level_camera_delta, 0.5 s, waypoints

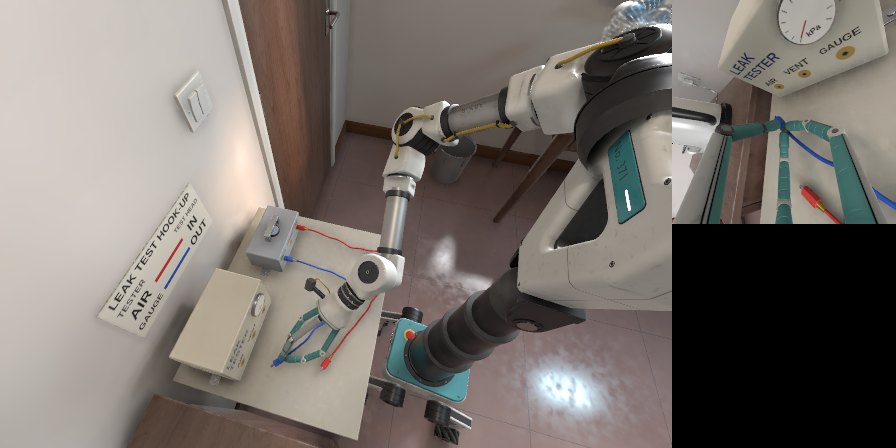R -108 771 131, -68 56 -47, 47 83 31, 8, tips 0 -13 200, 8 5 200, -8 5 200. Camera 828, 1 84 54, 100 -1 0

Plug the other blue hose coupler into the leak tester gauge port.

R509482542500544500499t500500500i485498495m516499495
